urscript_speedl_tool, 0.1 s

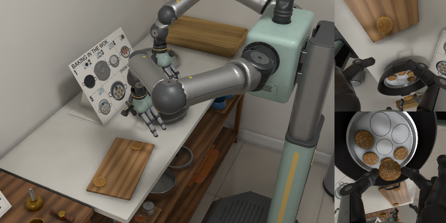R -12 993 1559, 5 98 -20, 86 -15 -49, 42, tips 0 -31 145, 23 91 138, 0 28 147, -23 91 138. L -90 1011 1328, 2 97 24, -73 -15 66, 57, tips 0 38 135, 23 -102 129, 0 -36 136, -23 -102 129. Base. Camera 1150, 1 59 81, 100 -1 0

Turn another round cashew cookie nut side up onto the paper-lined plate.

speedl(in_tool([0.042, -0.023, 0.134, 0.27, 0.44, -0.13]), a=5) # right
rq_move(200) # right
set_thumb([0.000, 0.000, 0.000]) # right
set_index([0.000, 0.000, 0.000]) # right
set_middle([0.000, 0.000, 0.000]) # right
set_ring([0.000, 0.000, 0.000]) # right
speedl(in_tool([0.087, -0.021, 0.159, 0.39, 0.49, -0.05]), a=5) # left
rq_move(140) # left
set_thumb([0.000, 0.000, 0.000]) # left
set_index([0.000, 0.000, 0.000]) # left
set_middle([0.000, 0.000, 0.000]) # left
set_ring([0.000, 0.000, 0.000]) # left
set_base([0.000, 0.000, 0.00])
